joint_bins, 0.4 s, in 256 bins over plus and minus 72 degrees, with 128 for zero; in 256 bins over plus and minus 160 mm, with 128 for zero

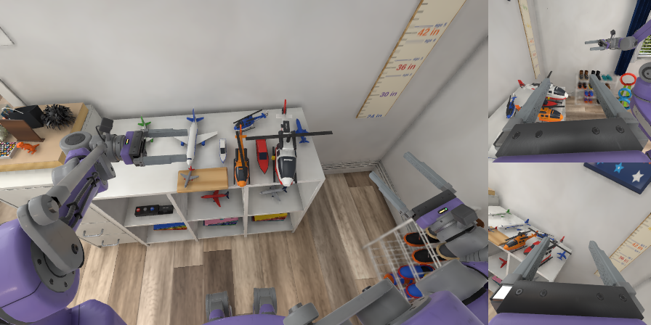R joints 70 -7 132 94 87 67, 288 -379 359, 95 30 -7, 31 -89 34, 80. L joints 22 17 120 86 110 86, 410 116 350, 3 -100 -7, -99 -4 10, 80. Torso joints 271. Camera 30 -7 815, 55 -5 -83, -9 -100 0

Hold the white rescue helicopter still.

121 124 130 128 115 128 255 124 130 127 125 124 127 127 128
